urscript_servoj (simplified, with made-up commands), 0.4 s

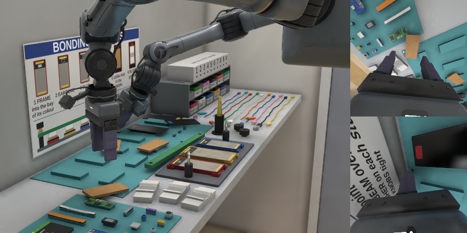R joints 72 20 -94 67 -49 -33 36, 672 -108 30, 52 1 -85, -85 -1 -52, 0. L joints 108 56 -126 109 -67 3 15, 443 340 112, -1 0 -100, 82 -57 0, 67. Torso joints 588. Base. Camera -133 1186 476, 40 -87 -27, -91 -42 0
right: servoj([1.2576, 0.3433, -1.6409, 1.1754, -0.8491, -0.5697, 0.6255])
right: rq_move(255)
left: servoj([1.8780, 0.9804, -2.2002, 1.8942, -1.1695, 0.0503, 0.2636])
left: rq_move(72)
set_torso([0.588])
set_base([0.000, 0.000, 0.0000])

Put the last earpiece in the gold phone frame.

right: servoj([1.2343, 0.3175, -1.6583, 1.1062, -0.7859, -0.5485, 0.5808])
set_base([0.000, 0.000, 0.0005])
